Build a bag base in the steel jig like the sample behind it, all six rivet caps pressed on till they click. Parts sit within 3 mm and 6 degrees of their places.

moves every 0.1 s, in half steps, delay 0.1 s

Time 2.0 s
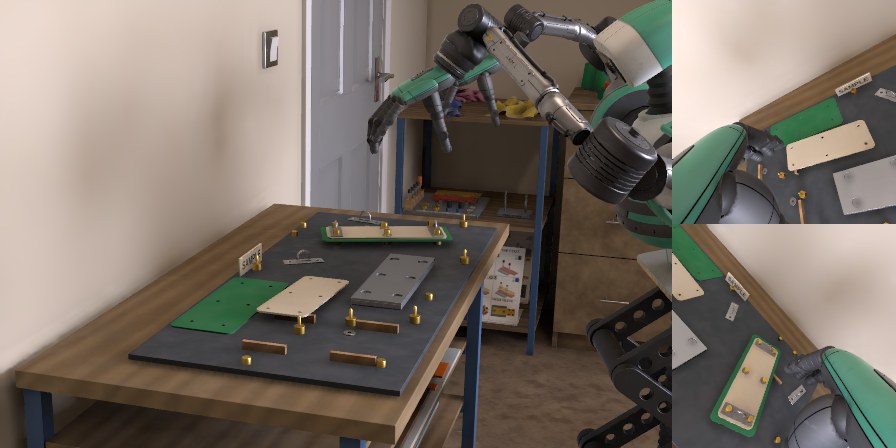C515 R565580765499600500400499504096t515488623i521606624m504606625r487607622l472604602e650546825 L530575667500600500600500496096t515512623i521394624m504394625r487393622l472396602e595568602

hold
R502492499e506490498 L502492499e495506504
R504476501e513468494 L504474501e487508513
R504456501501500502500e520444491 L504454501501500502500e484502522
R504446499e520432489 L504444501e488492527
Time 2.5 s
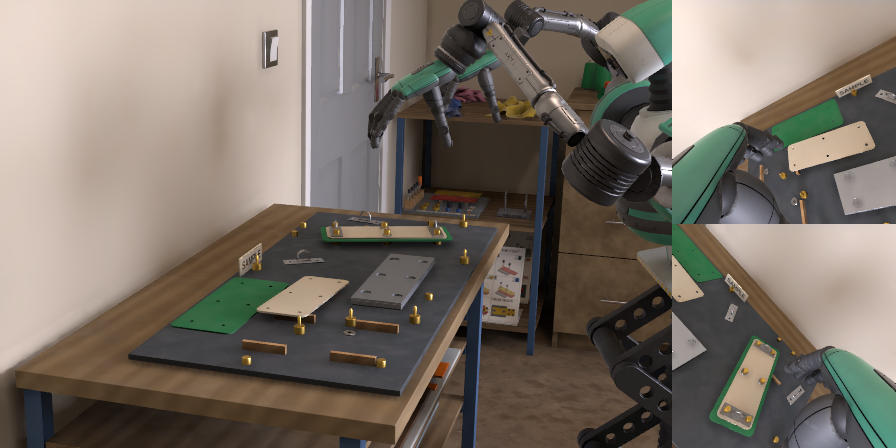C515 R566577765499600500400499504096t515488623i521606624m504606625r487607622l472604602e651544824 L530571667499600500600501496096t515512623i521394624m504394625r487393622l472396602e594569604

R502446499e515432489 L504448499e489488529
R500456500e511438490 L500458500e491488528
R496468499e508442493 L494470500e494492525
R494484500499500498500e504454494 L494486502499500498500e495502523
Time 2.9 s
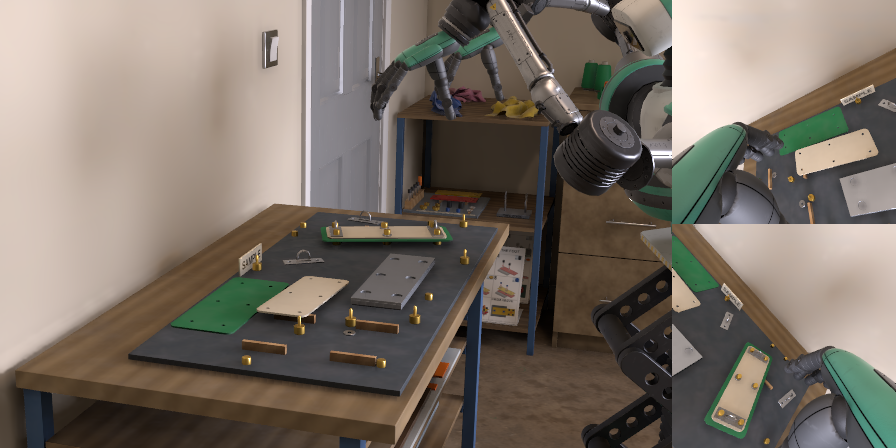C515 R566566765499600501400499503096t515488623i521606624m504606625r487607622l472604602e654530822 L531560666499600500600501496096t515512623i521394624m504394625r487393622l472396602e592567609

L496500499e495512516
Le495512510
hold
hold
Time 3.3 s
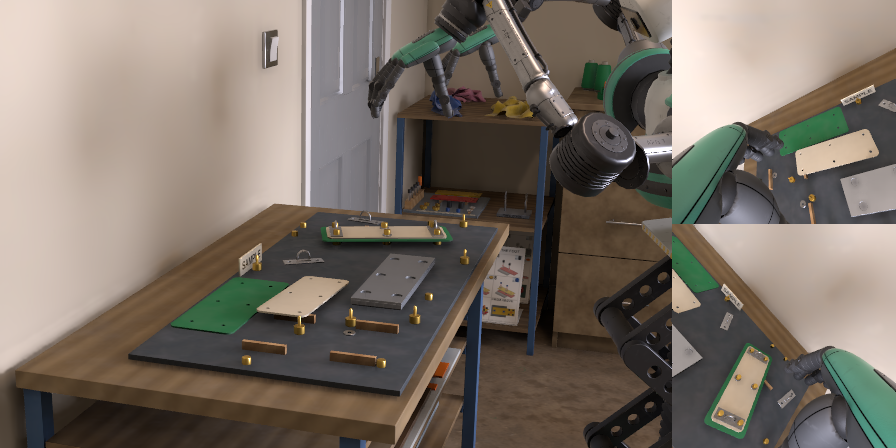C515 R565565765500600500400500503096t515488623i521606624m504606625r487607622l472604602e655524821 L530560666500600500600500496096t515512623i521394624m504394625r487393622l472396602e591568613

hold
B502502498
B507509493
B515518485
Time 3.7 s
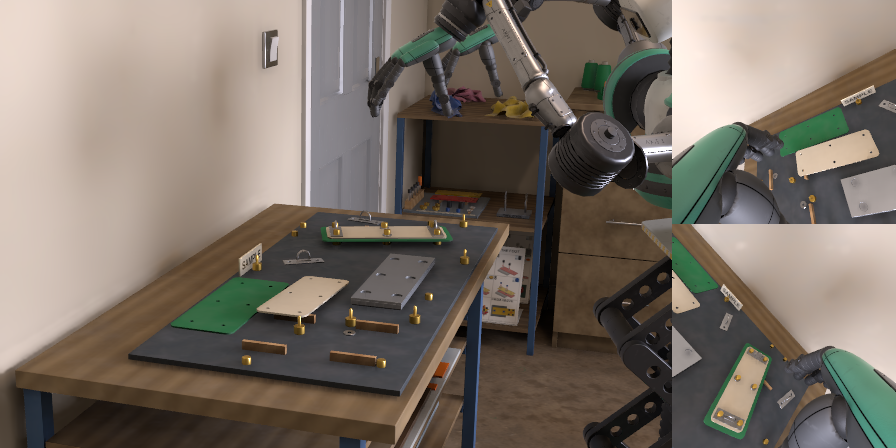C515 R566565765499600500400499504096t515488623i521606624m504606625r487607622l472604602e655524821 L529559667499600500600501496096t515512623i521394624m504394625r487393622l472396602e590568613

B523528477
B530535470
B535541465
B538544462
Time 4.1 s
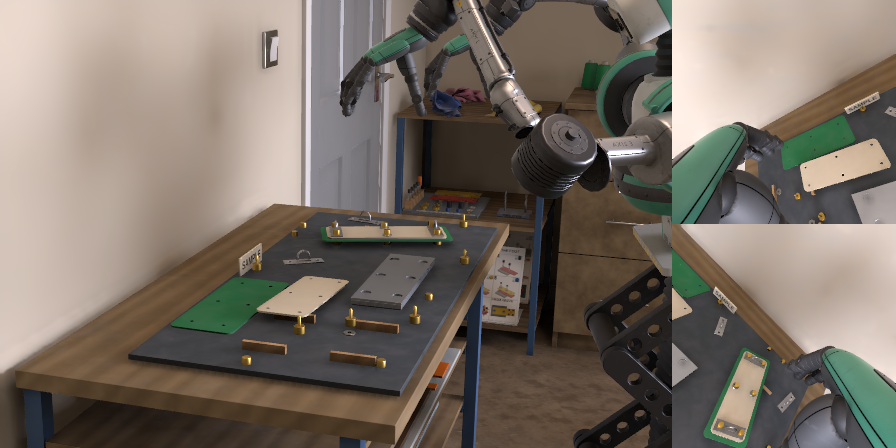C515 R559565761499600500401499511096t515488623i521606624m504606625r487607622l472604602e653524811 L516560665499600500599501488096t515512623i521394624m504394625r487393622l472396602e576568608

B540546461
B539545461
B537542463
B532537467
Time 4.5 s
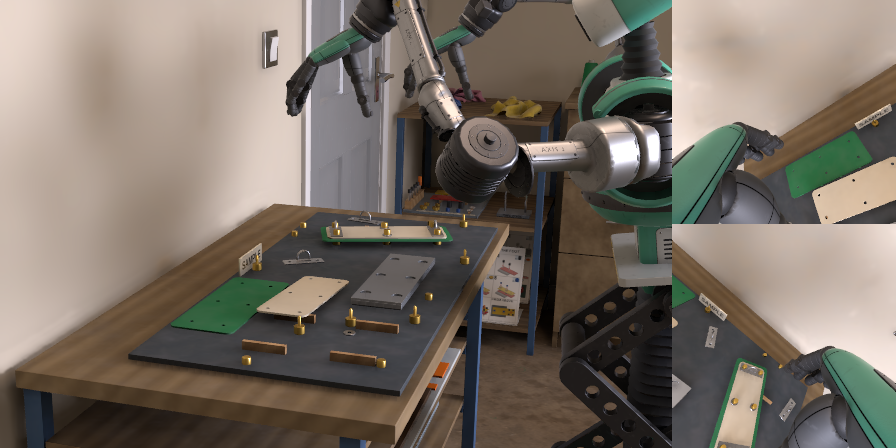C515 R548565754500600500402499522096t515488623i521606624m504606625r487607622l472604602e647524794 L494560664500600500597500477096t515512623i521394624m504394625r487393622l472396602e548568601

B527531473
B519523480
B511514489
hold
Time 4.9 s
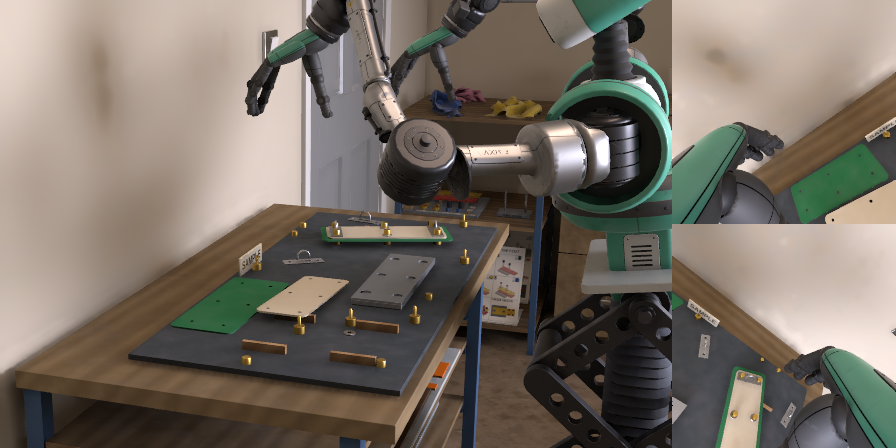C515 R540565751500600501404500529096t515488623i521606624m504606625r487607622l472604602e642524783 L480560665500600500595500470096t515512623i521394624m504394625r487393622l472396602e527568598

hold
L508496504
hold
hold
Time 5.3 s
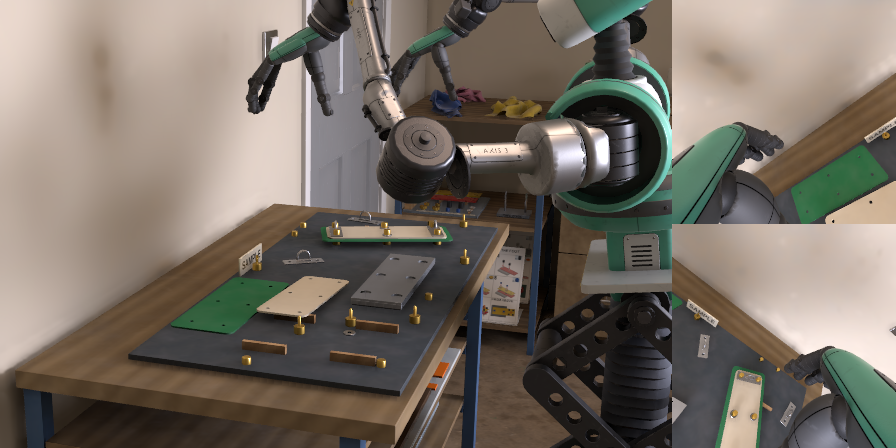C515 R542565752499600500404499529096t515488623i521606624m504606625r487607622l472604602e642524782 L481559666499600500595501470096t515512623i521394624m504394625r487393622l472396602e526568598

hold
hold
hold
hold
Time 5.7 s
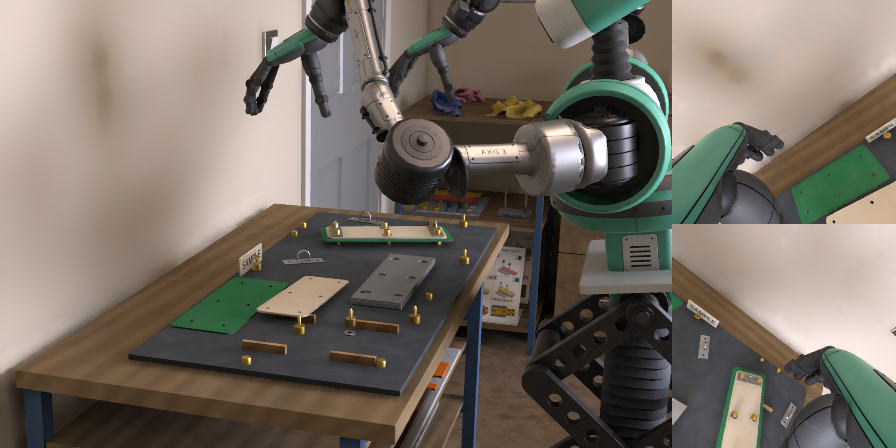C515 R541565751500600500404500529096t515488623i521606624m504606625r487607622l472604602e642524782 L481560665500600500595500470096t515512623i521394624m504394625r487393622l472396602e525568598

hold
hold
Li499500500m500504500
Li498500500m500524497r500516501l500505502
Li496500500m501550480r500543492l502529507
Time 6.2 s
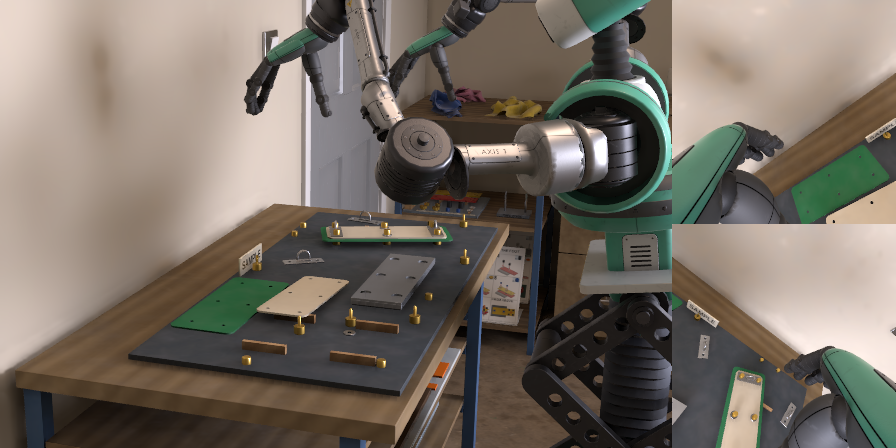C515 R541565751500600500404499529096t515488623i521606624m504606625r487607622l472604602e642524782 L481560665500600500595500470096t515512623i521394624m504397625r488394622l472396602e525568598

Li495500500m502554456r502562465l506558491
Lm502533457r503547448l507558463
Lm501511475l505531455
Lm500503493r501503481l501506468
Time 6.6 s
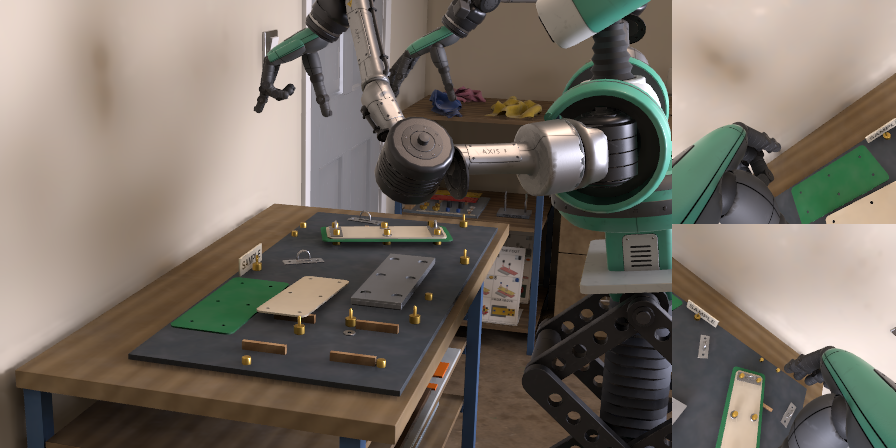C515 R541565751500600500404499529096t515488623i521606624m504606625r487607622l472604602e642524782 L481560665500600500595500470072t515512623i515396624m506455581r490460579l479461581e525568598

Lm500501495
Lr500499496l500500495
Ri499500500m500496500 Ll500500498
Ri497500500m500476497r500484501l500495502 Lr500500498
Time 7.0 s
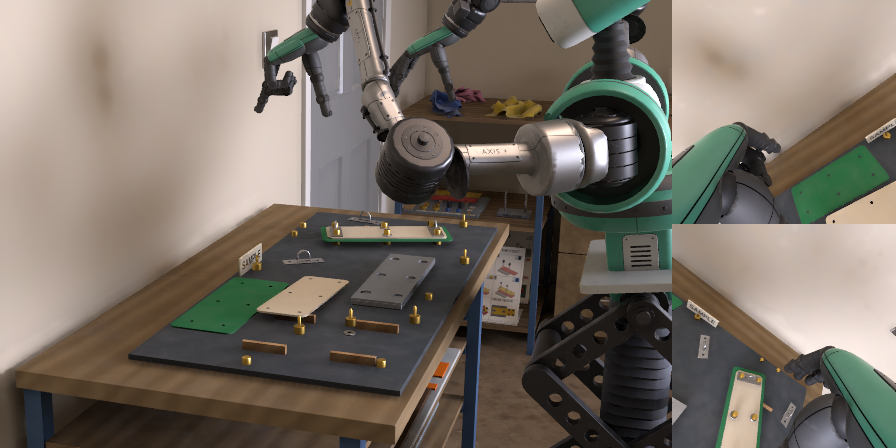C515 R541565751500600500404499529096t515488623i521606624m504606625r487607622l472604602e642524782 L481560665500600500595500470071t515512623i515396624m506456575r490460568l479461560e525568598

Ri496500500m501450480r500456492l502471507 Lr500500499
Ri495500500m502446456r502438465l506443491
Rm502467457r503454448l507443463
Rm501489475l504469455
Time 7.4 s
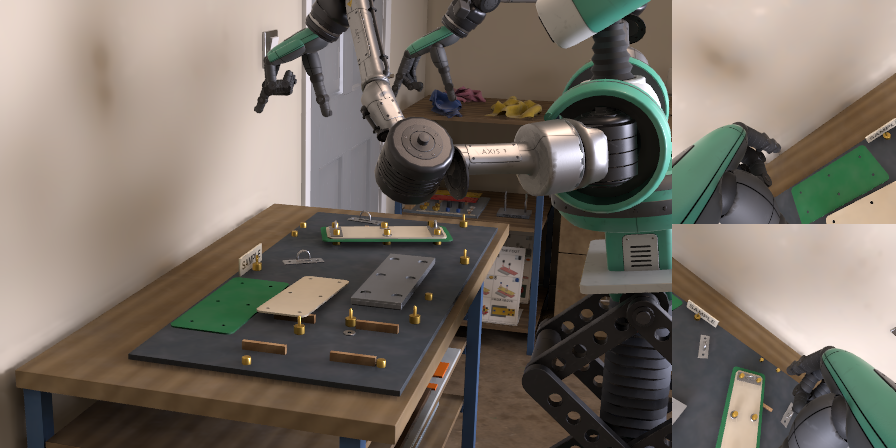C515 R541565751500600500404499529074t515488623i516605624m505548593r489548600l476557602e642524782 L481560665500600500595500470071t515512623i515396624m506456574r490460566l479461560e525568598

Rm500497493l501493468
Rm500499495l500500490
Rr500500495l501500495
R501500502
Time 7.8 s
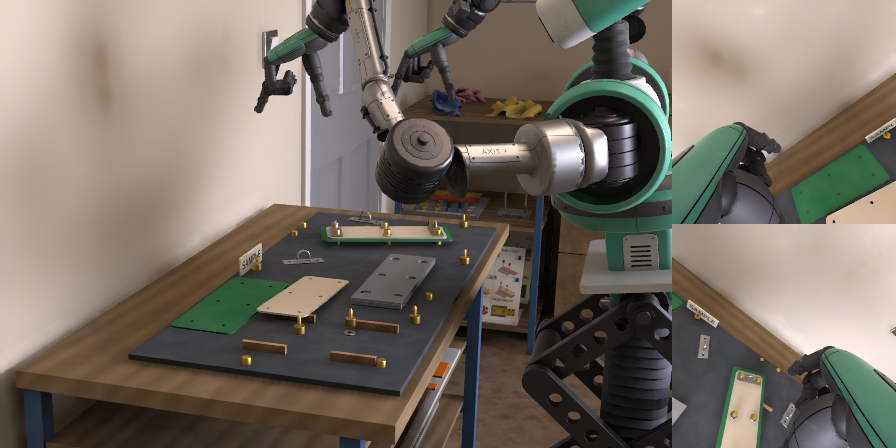C515 R541565751500600500404499529072t515488623i515605624m506544575r490540569l479538562e642524782 L481560665500600500595500470071t515512623i515396624m506456574r490460566l479461560e525568598

R499502509r500500498l500500498
R499508522r500500499e507506502
R499514534e514508504
R500518549e519514506
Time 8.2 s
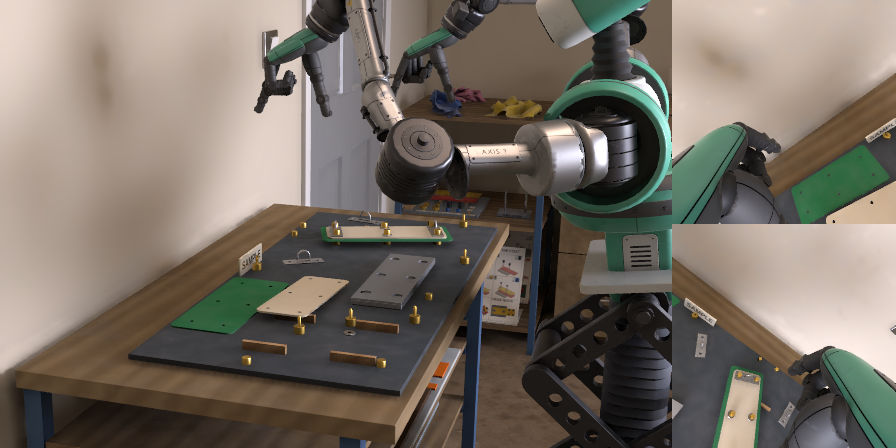C515 R541566754500600500404500529072t515488623i515605624m506544574r490540566l479539560e642524782 L481560665500600500595500470071t515512623i515396624m506456574r490460566l479461560e525568598

R499524559499500503500e522520508
R501534567e524524509
R503542573e525526511
R507550576500498500500e525530511
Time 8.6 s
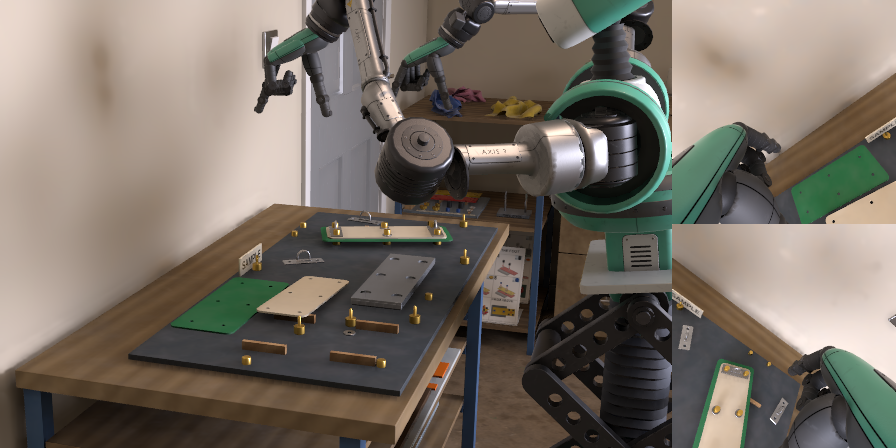C515 R541574769499600499404499529072t515488623i515605624m506544574r490540566l479539560e648530784 L481560665500600500595500470071t515512623i515396624m506456574r490460566l479461560e525568598

R510558575500496500500e525534511
R513566571501494502500e522536509
R513570565501492502500
R515576558502492499500
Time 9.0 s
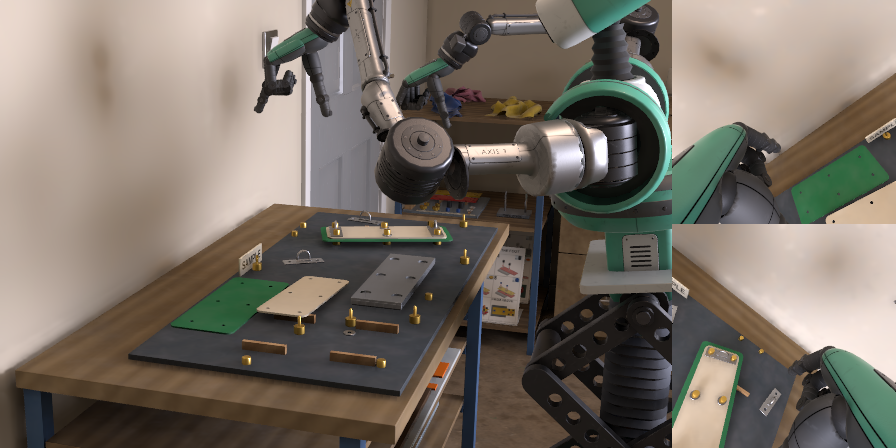C515 R543585783498600499403498526072t515488623i515605624m506544574r490540566l479539560e651536786 L481560665500600500595500470071t515512623i515396624m506456574r490460566l479461560e525568598

R517578549501492497500e514536510
R517576539501492497500e512538511
R516572528502490499500e511536509
R514566523502490499500e508528506
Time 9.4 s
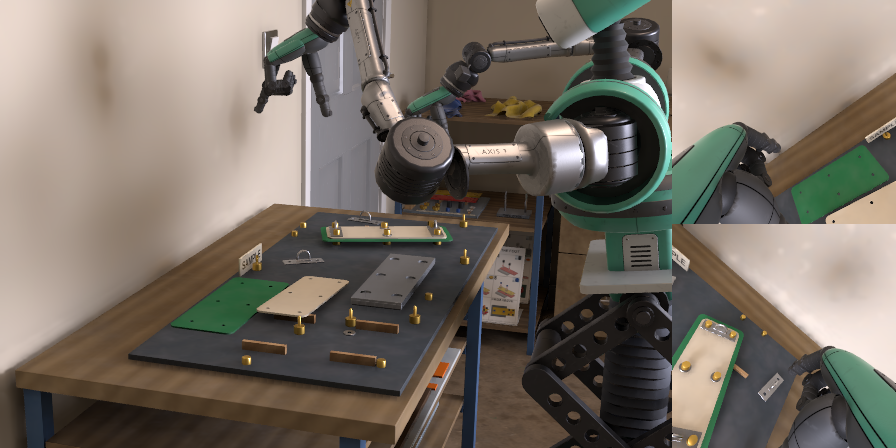C515 R546601792499600499402499519072t515488623i515605624m506544574r490540566l479539560e655544788 L481560665500600500595500470071t515512623i515396624m506456574r490460566l479461560e525568598

R512558517502492499500e504524505
R510548509499494498500e502520506
R508532506500496500500e503516503
R505520503502496499500e501508502
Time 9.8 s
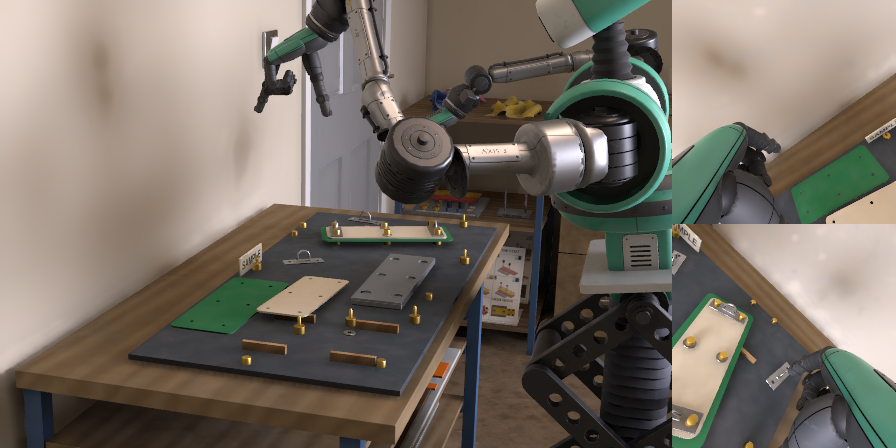C515 R548613795500600499401500514072t515488623i515605624m506544574r490540566l479539560e656549790 L481560665500600500595500470071t515512623i515396624m506456574r490460566l479461560e525568598

R502508499
hold
hold
hold
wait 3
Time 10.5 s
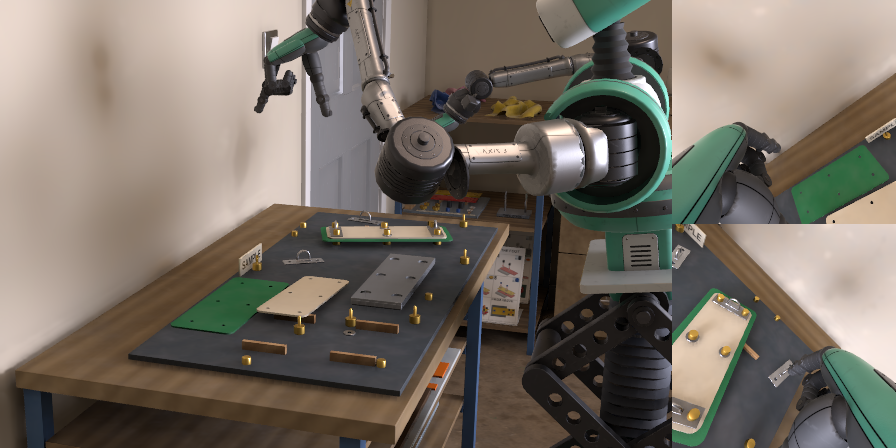C515 R549615796500600500401500512072t515488623i515605624m506544574r490540566l479539560e656550790 L481560665500600500595500470071t515512623i515396624m506456574r490460566l479461560e525568598

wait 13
R509504501t500502501i500492502 L501518491500502500500t500498501i500502501e507504477
R518508502t500507502i500487502 L504538480500506500500t500493501i500508501e516510453
R527510504t500512501i500484497 L504556469500508500500t500488501i500512501e523524442
R529512505t500513501i500488494 L505564465500508500500t500486501i500512497
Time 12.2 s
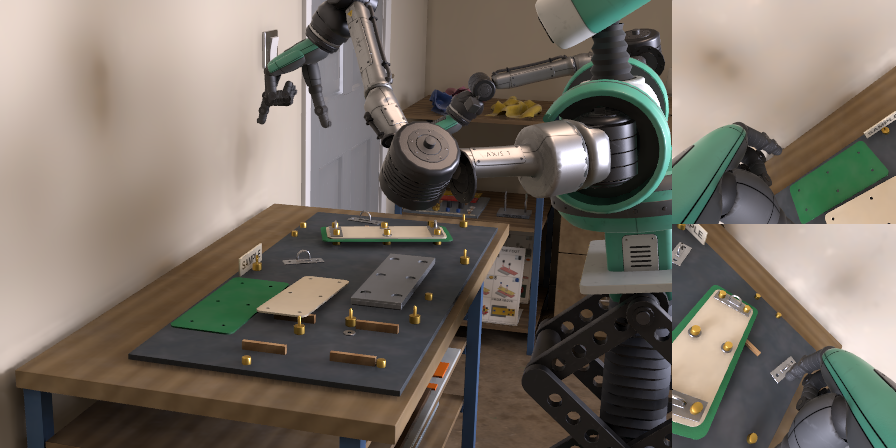C515 R551616796500600500401500512063t515492624i515595626m506544574r490540566l479539560e657549789 L481565663499600500595501468064t515509624i515403626m506456574r490460566l479461560e527569593

R531514504i500490487 L505570465500510500500i500511491
R531516504i501489486 L505570465500510500500i500511484
R532516506t500502497i501490490 L505568465500510500500t500499497i501510486
R532516506t500506492i501492495 L505570465500508500500t500495493i501510492
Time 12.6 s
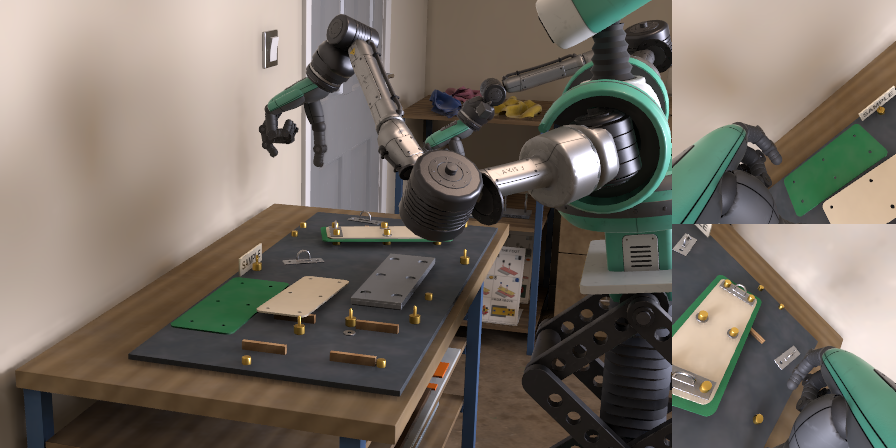C515 R558620797500600500401500512041t515504625i516576609m506544574r490540566l479539560e662544785 L482582654499600500592501460042t515496624i516421610m506456574r490460566l479461560e535578578

R529516505t500511484i500498499 L505570465500508500500t500490485i500503497
R529516505t500510484i500498499 L505570465500510500500t500490484i500503499
R527520506500502500500t501509489 L503568465500510500500t500491488i500503499
R527522504t500501500i500498499 L504568467500510500500t500497499i500501500
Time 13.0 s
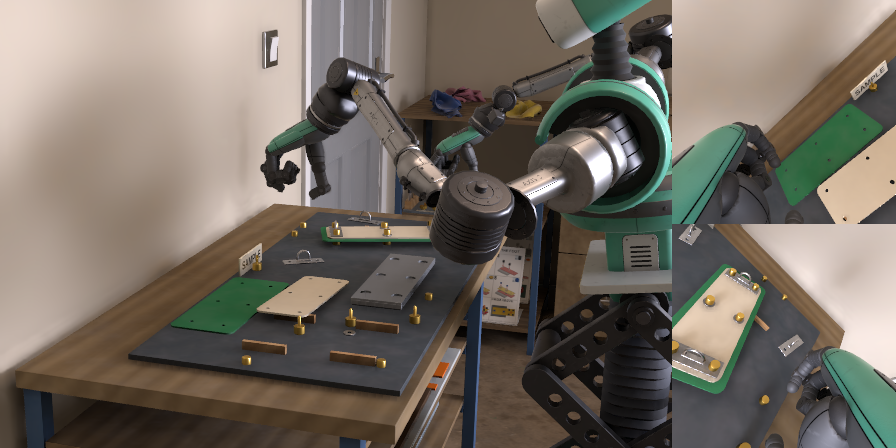C515 R565623798500600500401500513027t516517608i517572607m506544574r490540566l479539560e665541782 L483596647499600500589501454027t516483608i516427608m506456574r490460566l479461560e545581568

R524526502t500501501i501496499m500500499r500501499l500501499 L504570467500510500500t500499500i501505499m500500499r500500499l500500499
R522526503t501504499i500500501m500499500r500501500l500501500 L506572466500510500500t501499499i500501500m500501500r499500500l501500500
R518530504t500500499i500499500 L504572467502508499500m500501500r499500500
R514530504t500503497i500497499m500500498r500500499l501500499 L504570469502508499500t501497499m500500501r500500501l500500501
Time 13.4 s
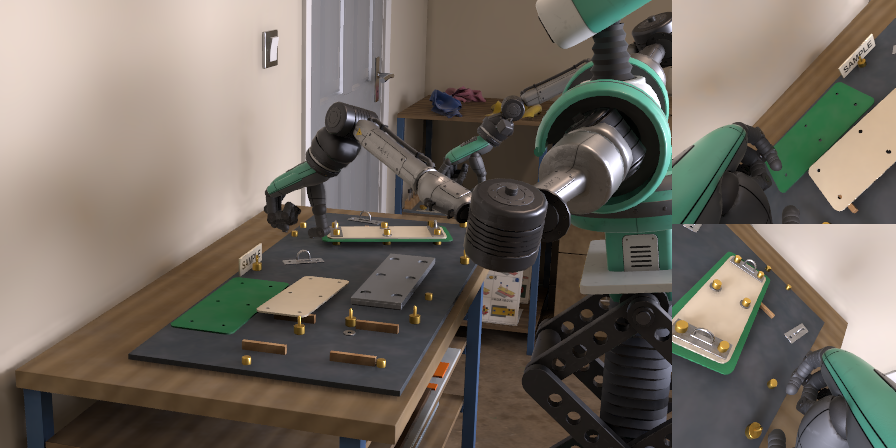C515 R569628799500600500401500513023t516520608i517571608m506543574r490540565l478539559e666541782 L484610641499600500586501449023t516481607i517430607m506457574r490460566l479461559e552581561

R509532501t500501499i500501500m500501500r500500501l501500500 L505572471500510500500t500499499i500501500m500499500r501500500
R506532500t500503499i500499500r499500500 L504572473500510500500t500497499i501504499m500500498r500499498l500500498
R504528501t501502500i500502501m500500501r500500501 L502574476500508500500t500499500i500500501m500500499r500500499l501500500
R503520501 L501572478500508500500t500498500i500498500m500500501
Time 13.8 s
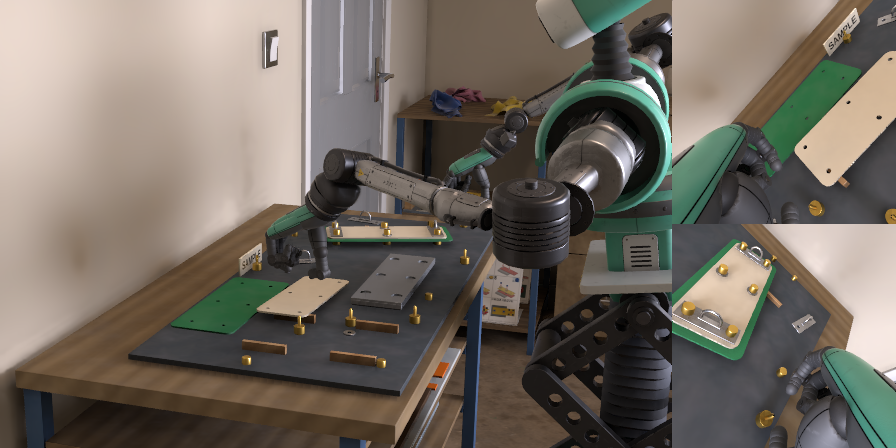C515 R571636799500600500401500513020t516522606i517570607m506544574r490540566l479539559e664542783 L485627635500600500582501442020t517479606i517431607m506457573r490460565l479461559e560578555

L501560485500508500500m500500501r500500501l500500501
R500502500 L502544493500506500500
L501524497
hold
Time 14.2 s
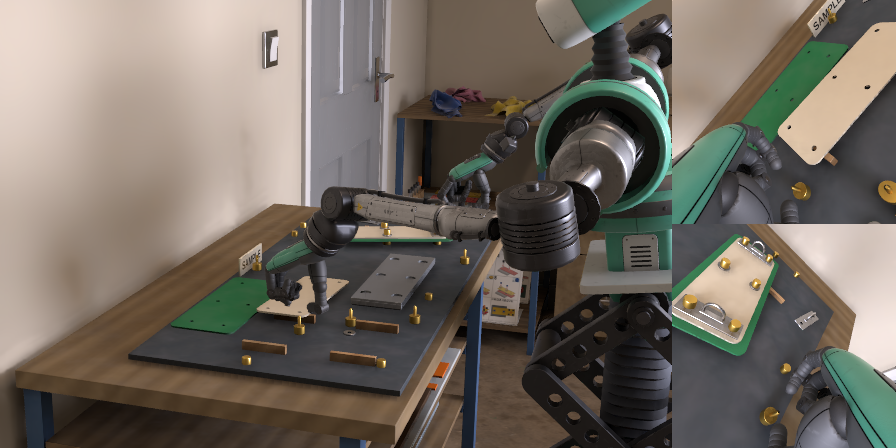C515 R571637799500600500401500513020t517523606i517571608m506544574r490540566l479539559e664542783 L485637633500600500579501439020t517477606i517429607m506457574r490460566l479461560e561579555

hold
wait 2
L500520500t500498500i500502500
L498540501t500495500i500504500
L499542503i500504500
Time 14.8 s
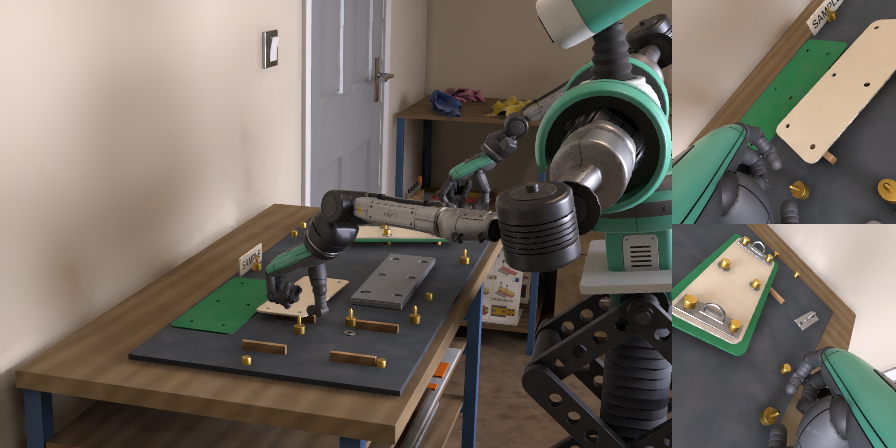C515 R571637799500600500401500513020t517523606i517571608m506544574r490540566l479539559e664542783 L485638633499600500579501439019t517477606i517429607m506457574r490460566l478461560e561580555

L500530500t501497500i501504500
L500516500i501504500
Lt500499500i500504500
Lt500498500i500504500
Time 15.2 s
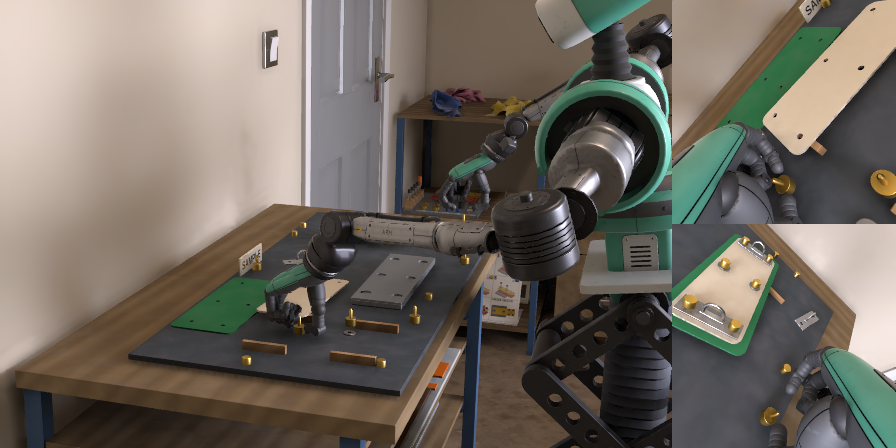C515 R571637799500600500401500513020t517523606i517571608m506544574r490540566l479539559e664542783 L485645633500600500579501439012t517472606i518434607m506457574r490460566l478461560e560582556

Lt500497500i500504500
Lt500497500i500504500
Lt500497500i500504500
L500494500t501500500i500501500
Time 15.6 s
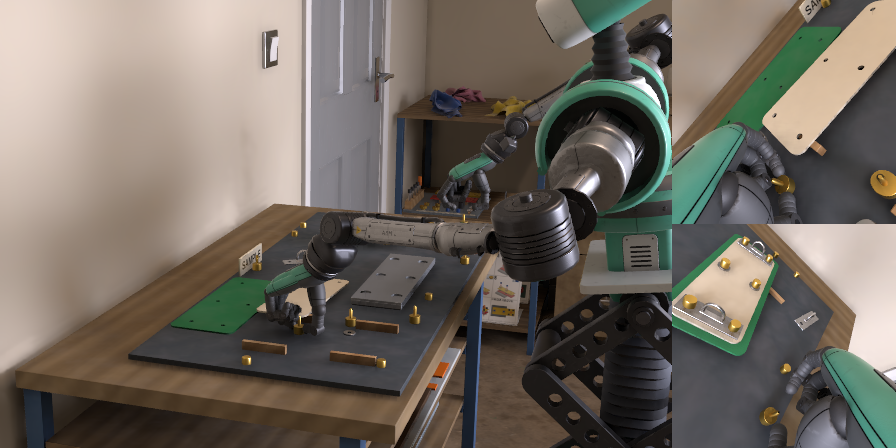C515 R571637799500600500401500513020t517523606i517571608m506544574r490540566l479539559e664542783 L484645633499600500579501439007t517470606i518439608m506457574r490460566l478461560e560582556

L502486499t500499499i500502499m500500499r500500499l500500499
L504470505500502500500t501496498i501504498m500500497r500500497l501500497
L509458514500506500500t500495497i501505497m500500497
L527466542500516500500m500500497r500500497l501499497
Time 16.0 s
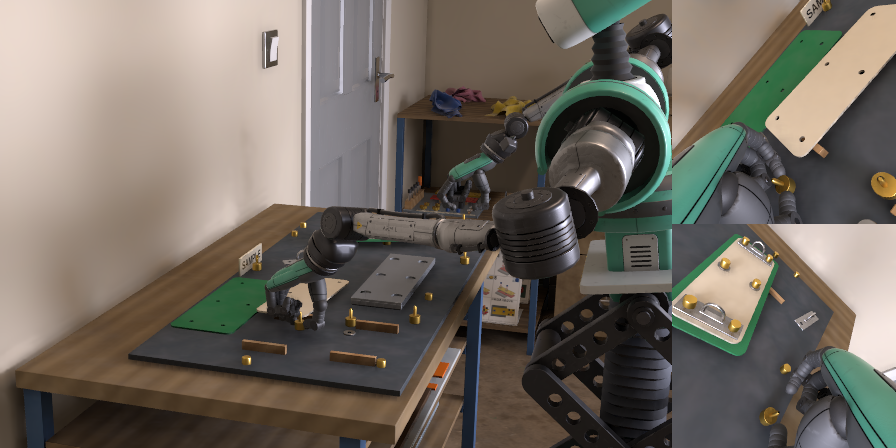C515 R571637799500600500401500513020t517523606i517571608m506544574r490540566l479539559e664542783 L485641634499600500579501438005t518469606i518440608m506457572r490460564l479461558e560581556

L547484571500526500500t500494498i501507497m500500497r500500497l501499497
L557496588500530500500m500500497
L560498590500532500500t500495498m500500497r500500497l500500498
L559500588499532498500m500500497l500500498
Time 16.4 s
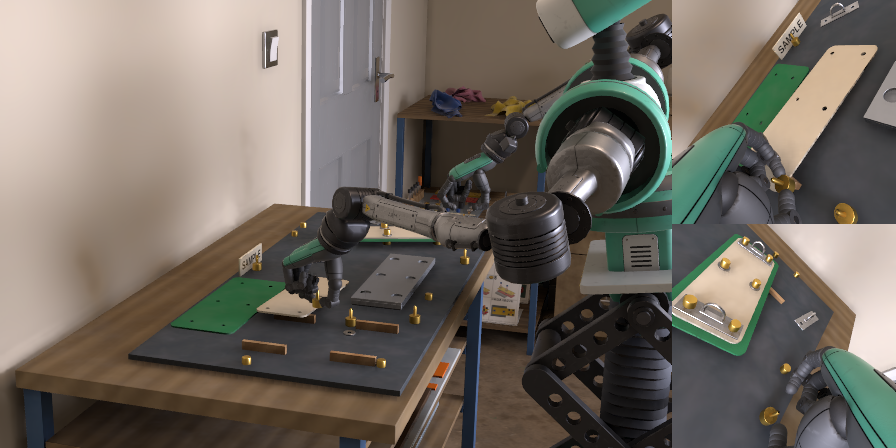C515 R571637799500600500401500513020t517523606i517571608m506544574r490540566l479539559e664542783 L493638646499600500568501427005t518468606i518440608m506457569r490460561l479460555e558585558

L559500588500532500500m500500497r500499497l500500498
L559500588500530500500
L556500585500530500500m500499498r500499498l500499498
L543504566502524499500
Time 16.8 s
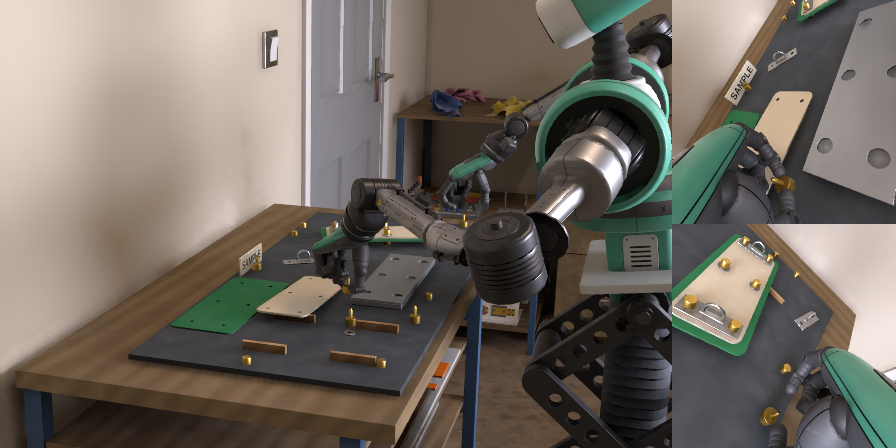C515 R571637799500600500401500513020t517523606i517571608m506544574r490540566l479539559e664542783 L506638664499600500550500413005t518468606i518440608m506457565r490459558l479460553e552594566

L529510543502516499500
L513508519500508500500m500499499r499499499l500499499
L504504505
hold
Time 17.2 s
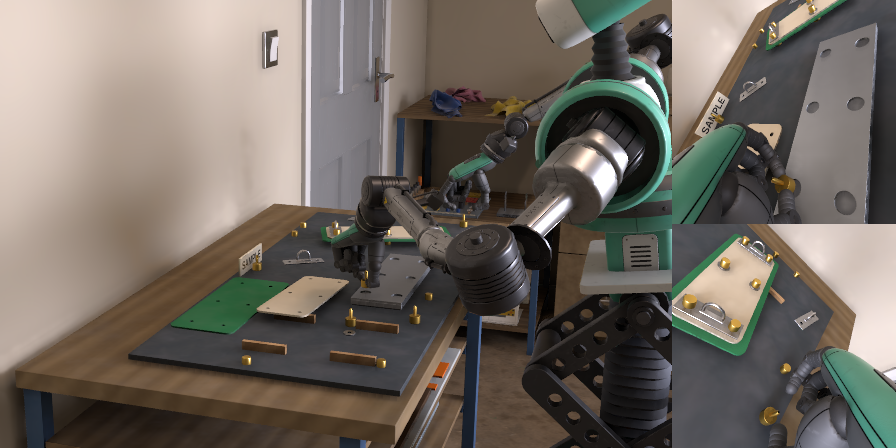C515 R571637799500600500401500513020t517523606i517571608m506544574r490540566l479539559e664542783 L512639675499600500538500408005t518468606i518440608m506455564r490459557l478459551e549599572

hold
L499506498
L501512497
L500514500
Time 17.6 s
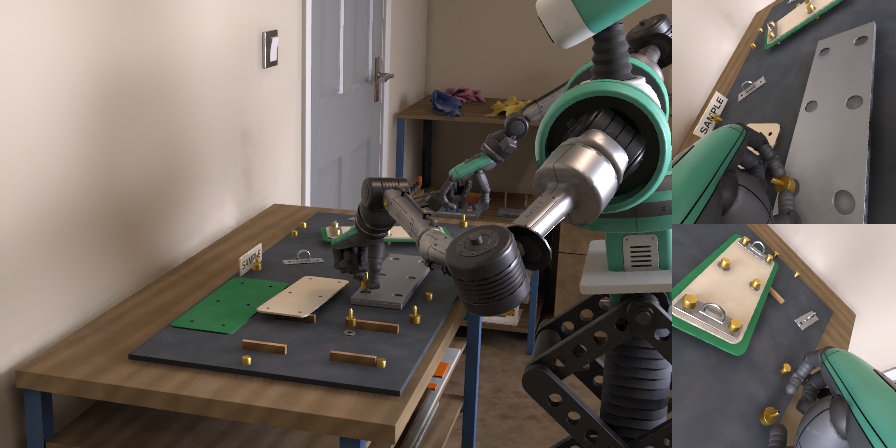C515 R571637799500600500401500513020t517523606i517571608m506544574r490540566l479539559e664542783 L512640674499600500538500408005t518468606i518440608m506455563r490458556l478458551e549599572

L498512501
L498508501
hold
hold
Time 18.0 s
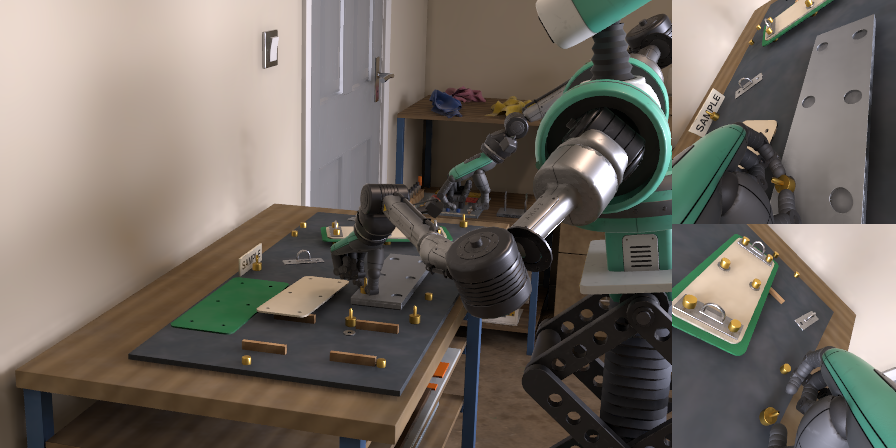C515 R571637799500600500401500513020t517523606i517571608m506544574r490540566l479539559e664542783 L512642674499600500538500408005t518468606i518440608m506455563r490458556l478458551e549600572

hold
R502520499t500505500i500495500 L500502500t500498499i501504498
R501538502502500499500 Lt499500500i500501500
R501540502i500495500 Lt500501500i500499500
R500530500t500502500i500495500 Lt500502500i500498500
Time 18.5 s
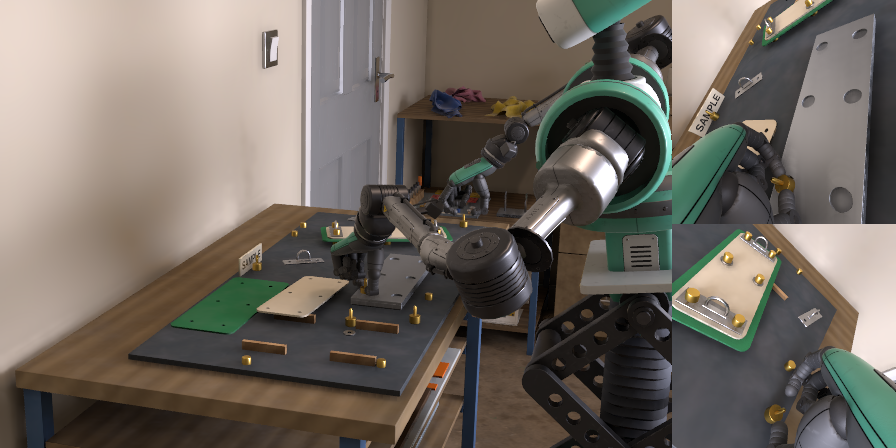C515 R571642800500600501401500513014t517527606i517567608m506544574r490540566l479539559e661544786 L512642674499600500538501408006t517468606i518439608m506455563r490458556l478458551e549600572

R502516499i500495500 L500498500t500503500i499498500
Rt501502500i501495500 L502494499t500503500i499497500
Rt501503500i501495500 L502482499t500508501i499491500m500501504r500500503l500501503
Rt500504500i501495500 L501470497m500500506r500501504
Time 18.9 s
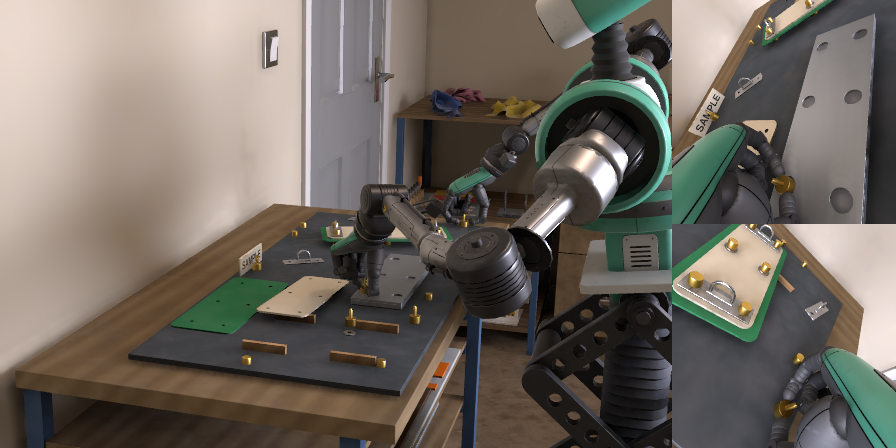C515 R571645799500600501401500513009t518529607i518561608m506543574r490540566l479539559e660545786 L512642674499600500538500408011t517472606i518436608m506455563r490458556l478458551e549600572

Rt500502500i500499500 L508458487500504500500t499505500m500500506r501503505l501502506
Rt500501499i500498498r500500499 L518456473500510500500m500500506r500501506l500501503
R500496500t500503498i500495497m500500497r500500497l500500498 L535470452500518500500m500501505
R499488498501498502500t500505497i501494496 L545486434500522500500r500499503l500500502
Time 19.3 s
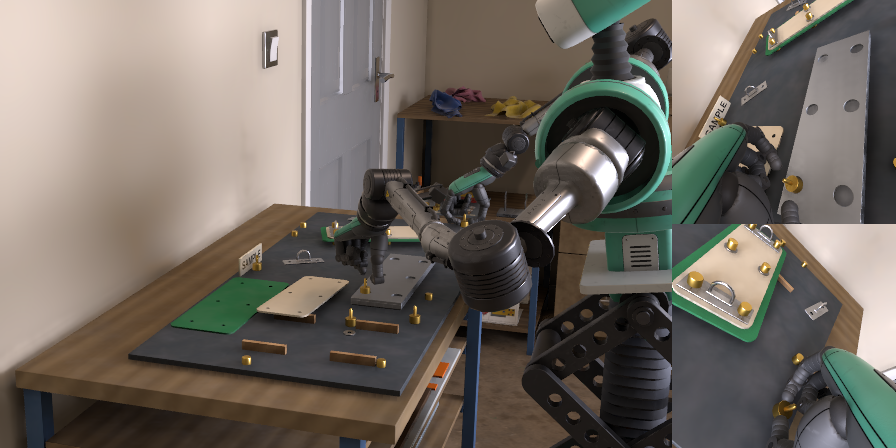C515 R571645800500600501401500513006t518530607i518560608m506543574r490540566l479539559e661545786 L515634671499600500534501406021t517478607i517429608m506456571r490460563l478460556e551594566

R496466495501494502500i501494497m500500497r500500497l500500497 L551496426499526498500r500500502
R493448485500490500500t500505498i501492497m500500497r500500497 L553500425499526498500m500500501
R480440465500484500500m500500497l501501498 L551502426500526500500l501500502
R466444442500480500500m500500497r500500497l501501498 L548506429500524500500
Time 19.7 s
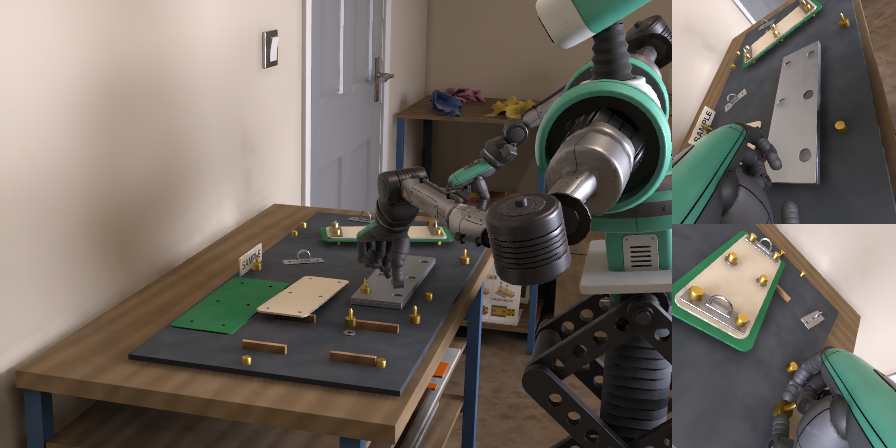C515 R570639798500600501400499509005t518532606i518560608m506544570r490540562l479540556e662542784 L524633657499600500518500402021t516478607i517429608m506456574r490460566l478460558e560582556

R456458424499480498500 L532516451501518497500
R450476415499480498500t500505497m500500497r500500497l500500498 L515526476501510497500
R448490414500480500500 L504522492499506498500
R447496412498478501500m500500497r499501498l500500498
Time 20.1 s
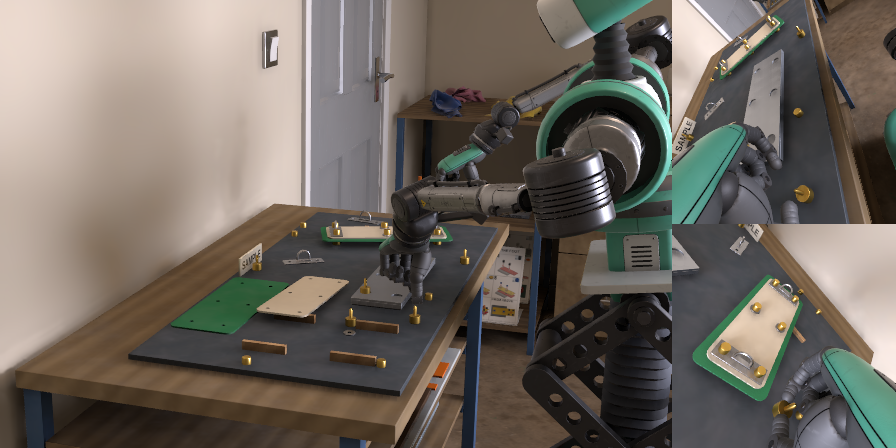C515 R560630782500600502400500493005t518532607i518560609m506544566r491540559l479540553e659545787 L531637647499600501505501400021t516478607i517429608m506456574r490460566l479460559e568568550

R449498412498478501500 Ll500501500
R451500411498480501500
R449500412501480502500m500501499r500501499l500501499
R447500412501480502500
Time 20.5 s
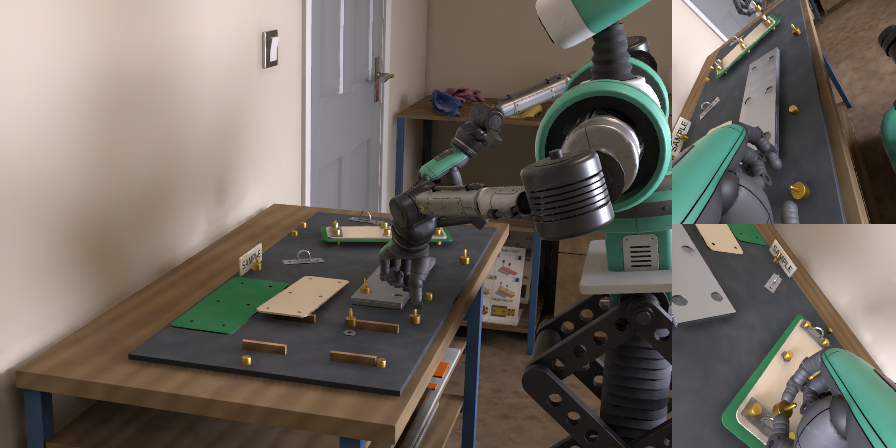C515 R550629763500600501402500478005t518532607i518560609m506544564r490541557l479541552e649560794 L531637647499600500504500400021t516478607i517429608m506456574r490460566l479461559e568568550

R447500412500478500500
R449500412498478501500r500501499e417602505
R449502412498480501500
R449508412501480502500
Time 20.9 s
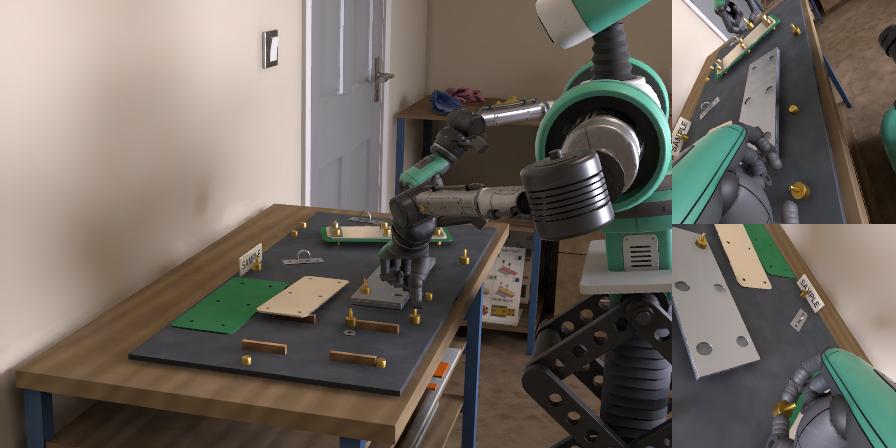C515 R539630745500600500407500463006t518532607i518560609m506545563r490542556l478541551e632581796 L531637647499600500504500400021t516478607i517429608m506456574r490460566l479461559e568568550

R452522415501480502500
R455532422500480500500
R469540445500482500500
R483542470501488502500
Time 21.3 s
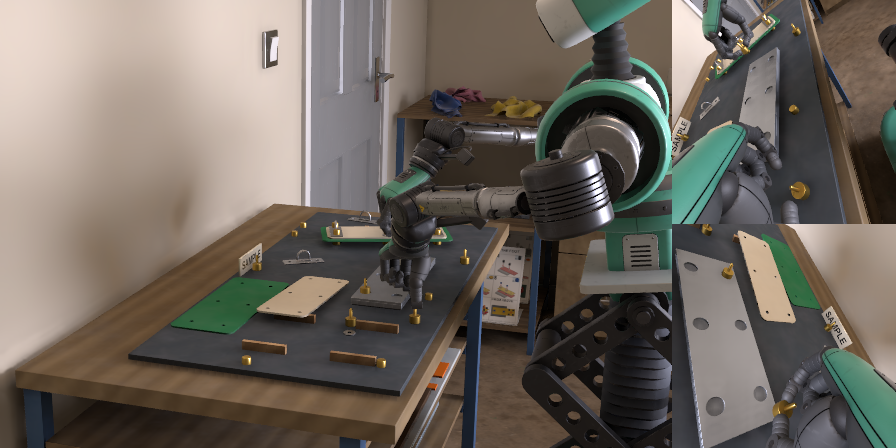C515 R530634729500600501412500452006t518532607i518560609m506545563r490542556l478542551e618594791 L531637647499600500504500400021t516478607i517429608m506456574r490460566l479461559e568568550

R496526489499494503500
hold
hold
R500500500500500500500
